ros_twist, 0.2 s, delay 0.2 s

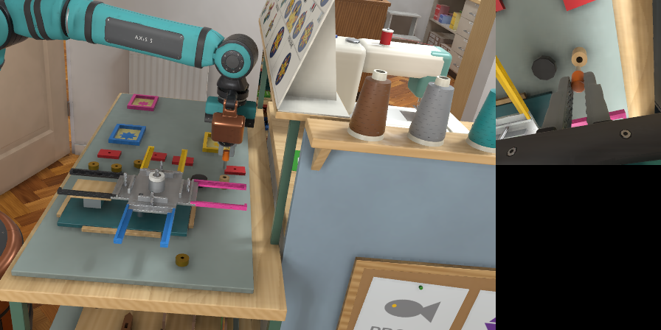R 851 -308 115, 0 0 -100, 97 -23 0, 15. Camera 641 -1324 620, 22 86 -46, 97 -19 11

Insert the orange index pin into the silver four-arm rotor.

twist: {linear: {x: -0.174, y: -0.116, z: 0.063}, angular: {x: 0.01, y: -0.01, z: 1.83}}
gripper: {position: 0.000}
